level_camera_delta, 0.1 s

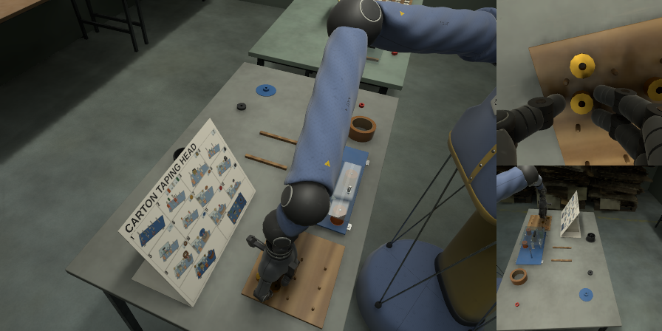R 73 867 397, 1 100 0, 64 0 77, 31, tips 0 -27 176, 15 26 178, -15 26 178. Base. Camera 903, 0 73 69, 100 0 0

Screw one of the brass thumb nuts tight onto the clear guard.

R500504500500500500501t500500500i500500500m500500500 B500500500
